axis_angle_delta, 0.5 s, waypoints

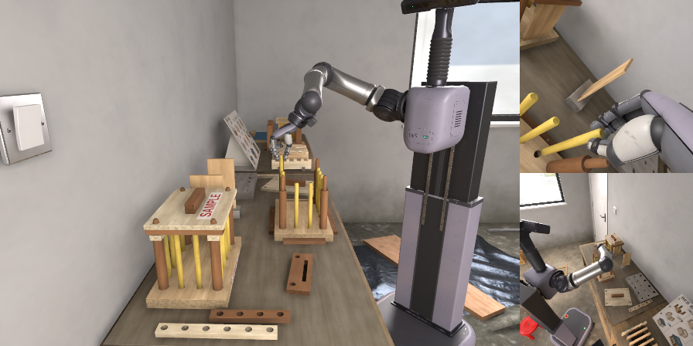R 538 -245 220, 0 0 -100, 76 -64 0, 6, tips 12 28 104, 21 47 106, 5 45 105, -8 34 53. Base. Camera 1242 582 483, -57 -77 -28, -80 60 -2

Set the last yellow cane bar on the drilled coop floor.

position: -0.3 0.6 -2.3; rotation: 0.90 0.33 0.30 0.3; gripper: 0.0; thumb: 0.1 0.3 -0.1; index: -0.1 -0.4 -0.1; middle: 0.0 0.0 -0.1; ring: 0.0 0.0 0.1
base: 0.0 0.0 0.0
